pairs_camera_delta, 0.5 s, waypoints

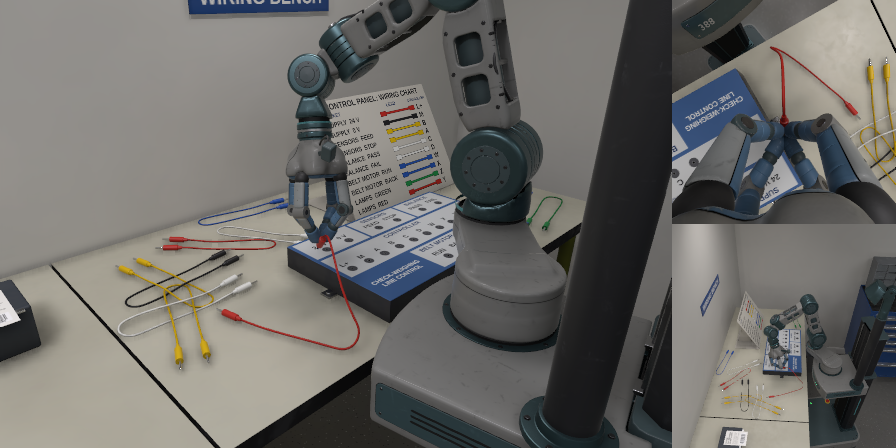R -28 16 883, 5 99 10, -86 -1 52, 2, tips 0 -13 155, 14 0 155, 0 8 153, -8 0 153. Base. Camera 1317, 0 -91 -41

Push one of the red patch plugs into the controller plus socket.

position x=+49 y=+1 z=+35 rotation rx=-31.5 ry=+5.3 rz=-9.0 grip=-2 thumb thumb_x=+0 thumb_y=+22 thumb_z=-15 index index_x=-35 index_y=+0 index_z=-27 middle middle_x=+0 middle_y=-29 middle_z=-24 ring ring_x=+30 ring_y=+0 ring_z=-24 | base forward=+0 left=+0 turn_left=+0.0
